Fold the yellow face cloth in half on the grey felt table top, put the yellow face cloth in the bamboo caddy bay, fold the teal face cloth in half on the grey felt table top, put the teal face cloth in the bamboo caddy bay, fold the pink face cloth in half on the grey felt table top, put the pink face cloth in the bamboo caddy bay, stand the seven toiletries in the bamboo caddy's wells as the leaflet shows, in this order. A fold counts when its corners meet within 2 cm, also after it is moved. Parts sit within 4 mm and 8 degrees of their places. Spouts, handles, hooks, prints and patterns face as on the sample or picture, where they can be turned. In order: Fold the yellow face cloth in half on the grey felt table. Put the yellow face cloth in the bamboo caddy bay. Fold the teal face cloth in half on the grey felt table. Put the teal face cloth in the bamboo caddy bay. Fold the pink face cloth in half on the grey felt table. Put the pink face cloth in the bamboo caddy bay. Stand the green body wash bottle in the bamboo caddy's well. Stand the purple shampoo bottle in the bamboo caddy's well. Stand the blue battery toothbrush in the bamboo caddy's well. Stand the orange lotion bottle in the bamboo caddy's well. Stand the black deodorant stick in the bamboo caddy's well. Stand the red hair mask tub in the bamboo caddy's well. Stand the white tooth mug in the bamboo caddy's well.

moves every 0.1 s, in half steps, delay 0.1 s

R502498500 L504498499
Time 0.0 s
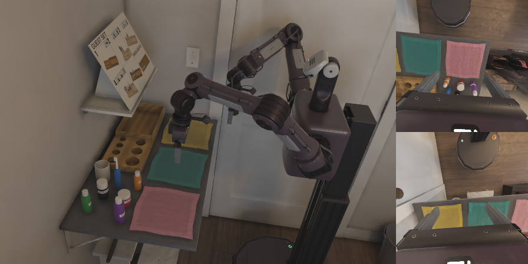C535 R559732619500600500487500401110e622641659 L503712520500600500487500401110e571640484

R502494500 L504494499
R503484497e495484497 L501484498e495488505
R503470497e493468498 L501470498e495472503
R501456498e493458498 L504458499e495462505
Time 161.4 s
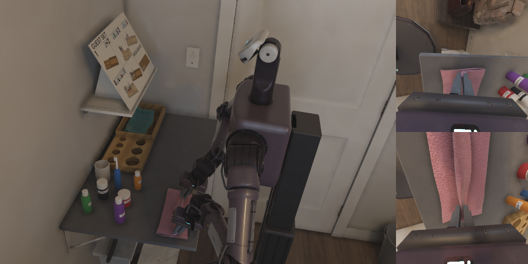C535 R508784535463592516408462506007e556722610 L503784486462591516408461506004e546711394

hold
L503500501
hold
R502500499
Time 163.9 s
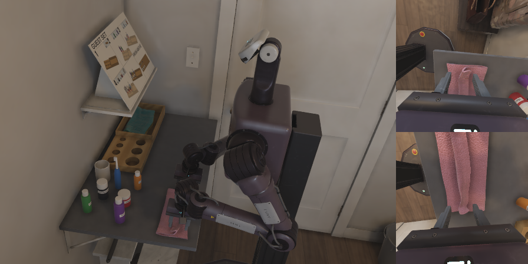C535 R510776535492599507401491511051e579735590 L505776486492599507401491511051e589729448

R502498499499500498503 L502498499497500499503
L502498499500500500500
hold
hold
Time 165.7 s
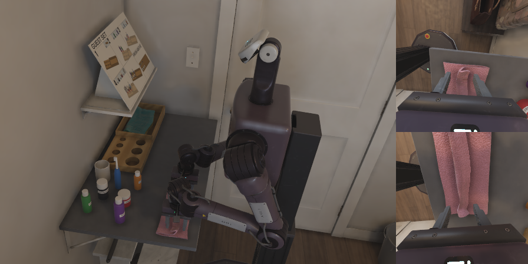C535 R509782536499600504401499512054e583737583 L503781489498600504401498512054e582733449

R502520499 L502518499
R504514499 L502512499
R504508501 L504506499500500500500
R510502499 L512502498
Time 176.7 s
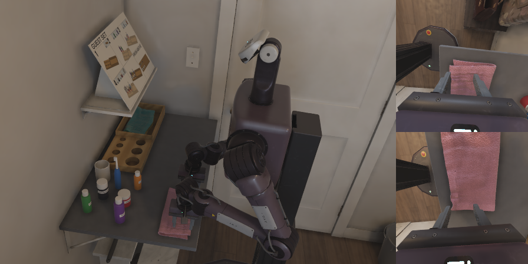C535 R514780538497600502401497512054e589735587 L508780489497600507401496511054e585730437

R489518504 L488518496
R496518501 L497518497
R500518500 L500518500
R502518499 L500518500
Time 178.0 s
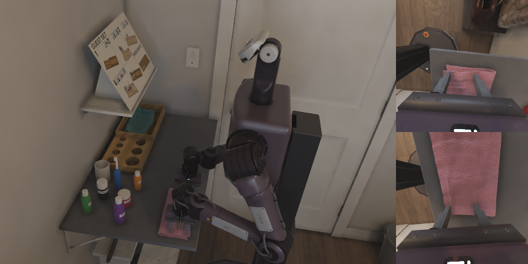C535 R512787539496600501401496512054e591735583 L506787488497600505401497511054e582731436

R500502506 L500502494
R501500510 L498500488
R500500513 L497500484
R499500511 L496500487500502500497
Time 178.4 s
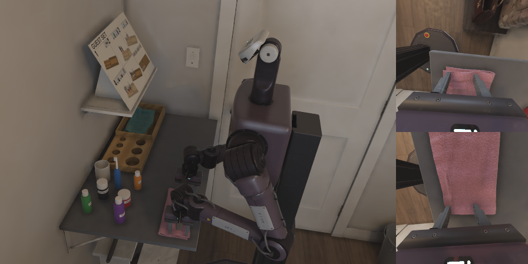C535 R512787541496600501401496512054e593735582 L505787486498600505401497511054e584730438

R499498509 L497498490500500500490
R499492504 L498494494501500502497
R501488502500500500497 L499490496
R500486500500500500490 L500486500500500500509
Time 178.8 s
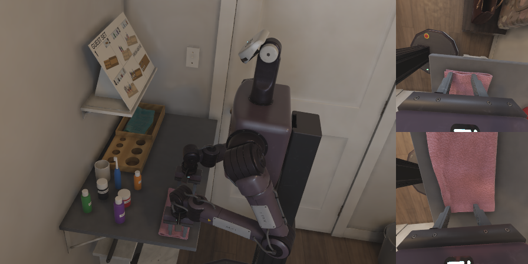C535 R512786542496600501401496512054e593735582 L505786485497600506401497512044e585730439

R500486500500500500505 L501484502500500500515
R502486499 L501486502
R502488499 L500488500
R500490500 L500490500
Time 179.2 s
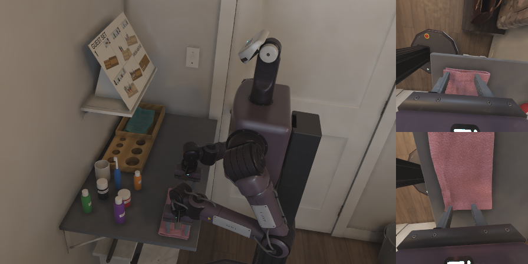C535 R512783542496600500401496512044e592735583 L504783485497600506401497512059e585730440

R498490501 L498490501
R496492501 L497490503
R494492500 L495492504498500501500
R492492501 L492494502
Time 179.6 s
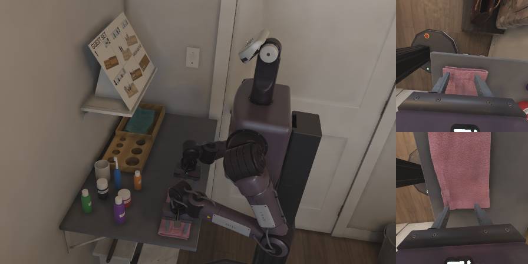C535 R510781543496600500401496512059e590735583 L503781486497600505401497512059e584731441

R492492501 L490494503
R491494499 L490494503
R489496499 L490494503498500501500
R490496501 L491496505
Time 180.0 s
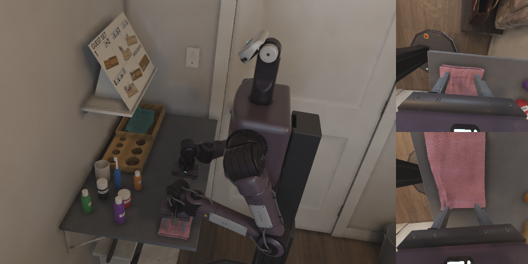C535 R508780543496600501401496512059e588736582 L501780487497600505401497512059e581733442

R492496501 L491496505
R494498500 L494498502
R496498501 L498500501
R500498500
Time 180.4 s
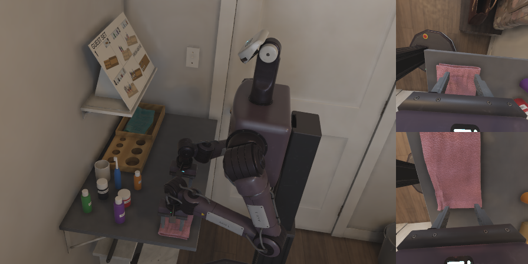C535 R506779543496600501401496512059e587737581 L499780487497600504401497512059e580734443

hold
L502498499
hold
L500498500
R496500501 L497500503
R490500501 L493500504
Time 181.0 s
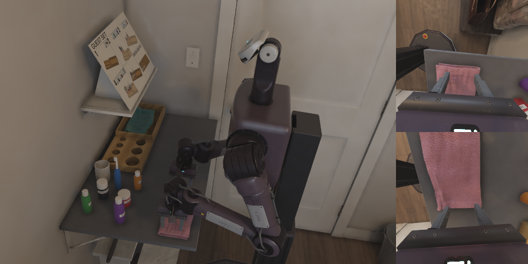C535 R506779543496600501401496512059e587737581 L499780488497600504401497512059e579734443

R486500502500498500500 L489500506499498498500
R482500504499498498500 L485500507
R480502502 L484502507
R482506502499500498500 L485506507499500498500
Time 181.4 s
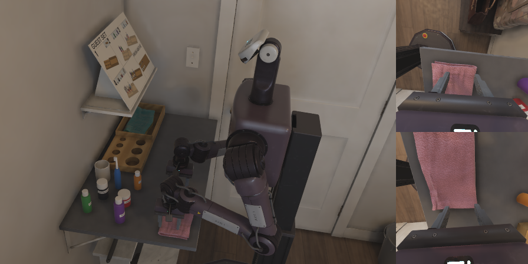C535 R501780544497600500401497511059e584738578 L495780489498600504401498511059e576736445

R486510502 L489508504497498499500
R490512501501498497500 L490510503497498499500
R494512500 L496514501497500499500
R498514501499500498500 L498516501496500499500
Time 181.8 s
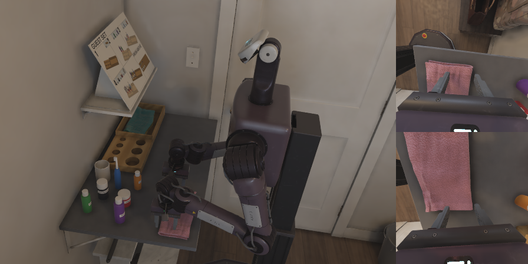C535 R499783544499600501401499510059e581739576 L493783490500600502401499510059e572737446

R500514500 L499512498496500499500
R502510499 L499508498497500499500
L500504500
hold
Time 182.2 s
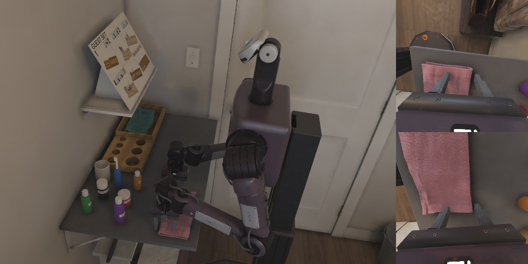C535 R498785544500600500401500510059e582739574 L492785490500600500401500510059e570737445

hold
hold
R502502499 L502502499
R500504500 L502504499
R500506500 L502506499
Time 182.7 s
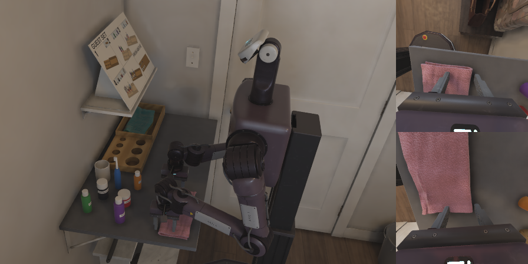C535 R498786544500600500401500510059e582739574 L492785490500600500401500510059e570737445

R502506499 L502506499
R502506499 L503504501
R502506499 L503504501
R502504499 L502506499
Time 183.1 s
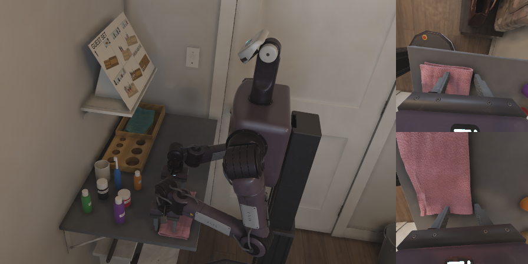C535 R498787544500600500401500510059e582739573 L492787490500600500401500510059e570737445

R502504499 L502506499
R502506499 L502504499
R502506499
hold
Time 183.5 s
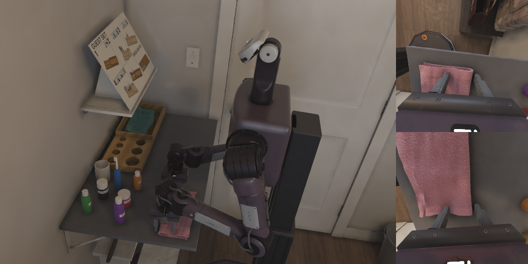C535 R498788544500600500401500510059e582739573 L492787490500600500401500510059e570737445

L502504499
hold
hold
R502506499
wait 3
R502504499
hold
hold
R502504499501500502495 L502504499500500500495
hold
R502506499 L502502499
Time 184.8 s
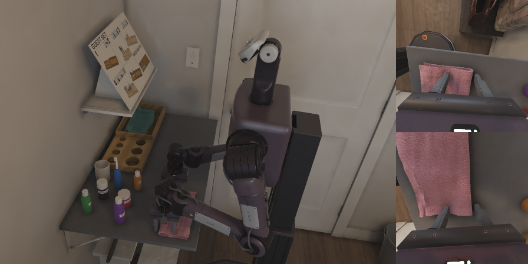C535 R498788544500600500401500510059e582739573 L492788490501600500401501510059e570737445

hold
R500504500501500502495 L500504500501500502495
R502504499 L502504499
R503504501501500502495 L504504499501500502495
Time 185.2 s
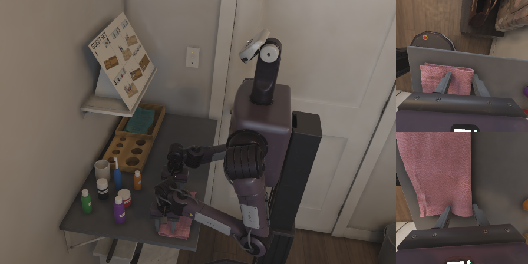C535 R499788544501600500401501510050e582739573 L493788490501600500401501510049e570737445

R504506501 L506504498
R506504500501502502495 L506504500499500503495
R508504499 L508504499
R506506500501500502495 L508504498500500500495
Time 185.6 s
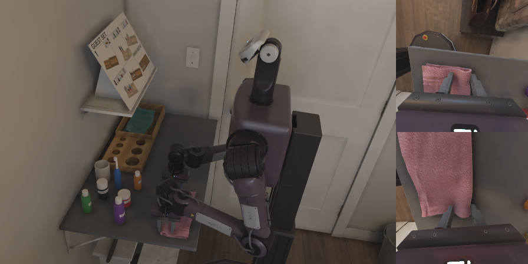C535 R500788544500600500401500511040e583739573 L494787490500600499401500510039e570737443

R508506499 L510504499
R508504499501500502494 L508504499501500502495
R508504499 L508504499
R506506500500500500496 L508504499500500500495
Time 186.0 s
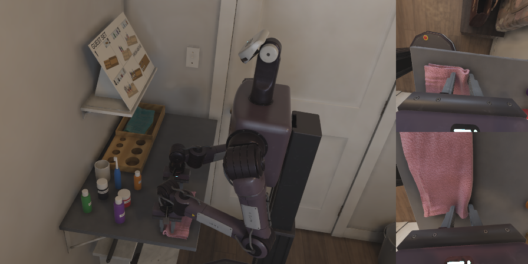C535 R501788544500600500401500511029e584739574 L495787490500600500401500510029e571737443

R508506499 L510504499
R508506499501500502494 L508504498500500500495
R511506501 L510504499
R508506499500500500496 L508506499500500500495
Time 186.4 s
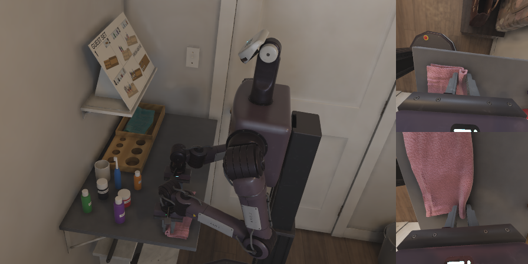C535 R502788544500600500401500510019e585738574 L496787490500600500401500510019e572736442

R510504499 L510504499
R509506501500500500492 L510504497500500500492
R511506501500500500492 L510506499500500500492
R510504499 L512506498500500500495
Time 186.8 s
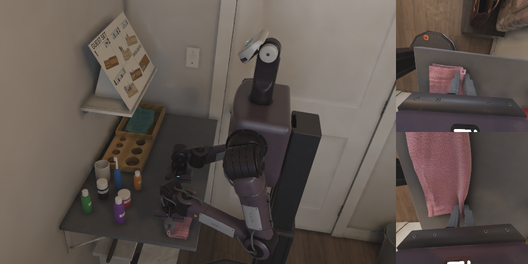C535 R503788544500600500401500510009e586738575 L497787490500600500401500510009e573736441

R511506501
R511506501 L512506498
hold
hold
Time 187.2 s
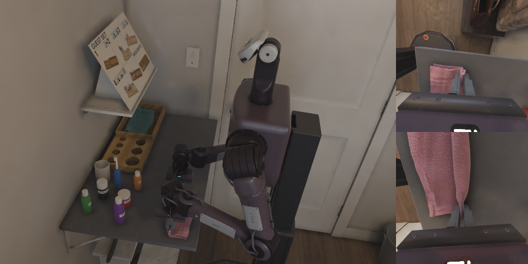C535 R504788543500600500401500510009e587738575 L498788490500600500401500510008e574735440

hold
hold
hold
R508500499503500501500 L508498498500500500500
R508492499 L508490498501498502500
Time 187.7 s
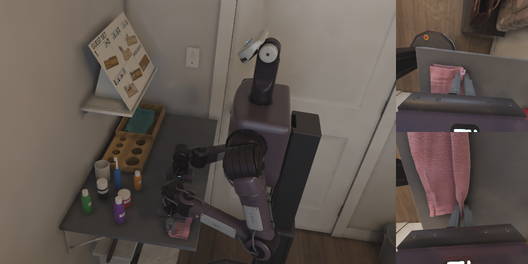C535 R504788543499600500401499511008e587738576 L498787489500600500401500510007e574735440

R506480500502498506500 L506482498502498506500
R503470501503496510500 L503472501503496510500
R499464503504494511500 L501464502504494513500
R495460504505492515500 L497460503506492517500
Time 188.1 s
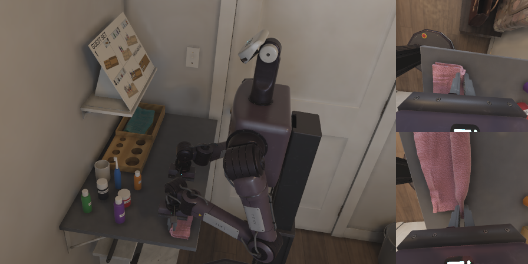C535 R504782544493600502401493508008e587736582 L499781490493600502401493507007e575734436

R492458509506490519500 L494458508509490520500
R491458511506490523500 L494458513509490522500
R490460514506490523500 L494460515509490522500
R490462516506490519500 L493464517509490520500
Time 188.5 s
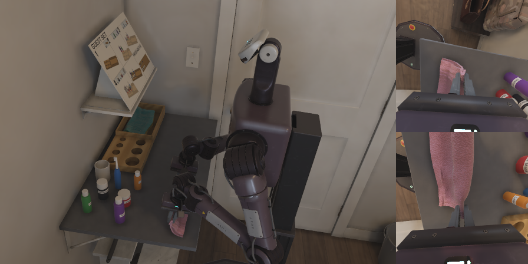C535 R502773546477597506403477500008e586732594 L497772492477597507403477499007e570731422

R485464518506492519500 L492466521508490518500
R482468521506492519500 L490468522508492518500
R479470526506492517500 L489470525508492518500
R478472528503492516500 L488472529507492516500
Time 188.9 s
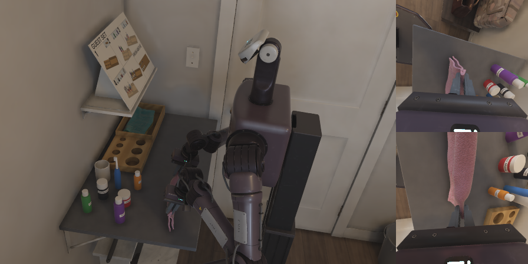C535 R498765551464593508407464492008e585728603 L495765497463592511407464491007e551727410

R476474531503494516500 L487474530507492515500
R476476531505494515500 L487476532504492513500
R475478531504494513500 L487480530504494513500
R475482531504496511500 L485484530506494511500
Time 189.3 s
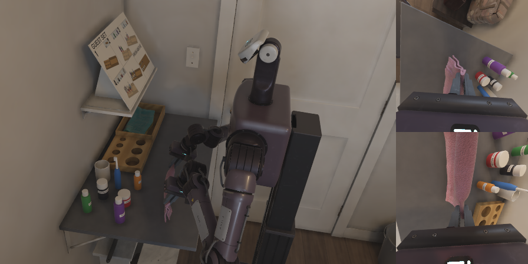C535 R492760558453588508412455487008e591727601 L491760504453587512412455484007e533724409

R476486529504496511500 L487486530505496509500
R476486529504496511500 L488486529503496510500
R476488531503496510500 L487488530504496511500
R476488531503496510500 L487488530505496509500
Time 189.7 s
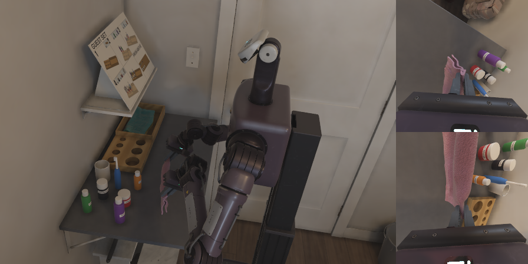C535 R486757564447584508416449483008e597731590 L488758511446583513416449480007e521723415

R475488531502496508500 L487488530504496507500
R475490531502498508500 L487490532502496508500
R475492531502498508500 L485492532502496508500
R475492533502498506500 L485492532502496506500
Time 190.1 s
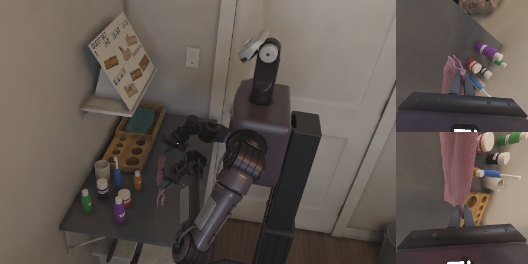C535 R480755571442581508419444480008e599735571 L485756518442580513420445477007e514723422

R478494530501498504500 L487494530502498506500
R482496523501500504500 L491496524
R488498514501500504500 L492496515
R493498511 L497498509501498502500
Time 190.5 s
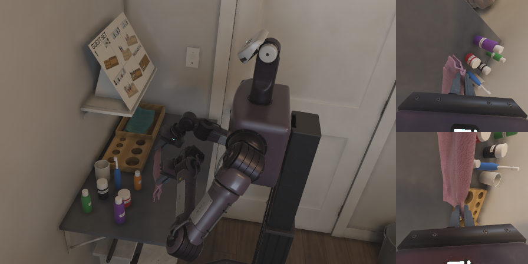C535 R476755577440580508421443479008e594737558 L482755523440579513421444476007e511724427

hold
R501498502 L501498502
hold
hold
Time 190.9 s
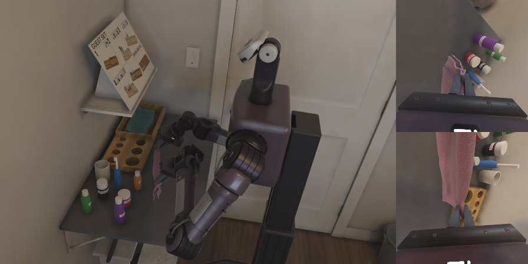C535 R475755578440580508421443479008e593737557 L482755524440579513421444475007e510724428

hold
hold
hold
hold
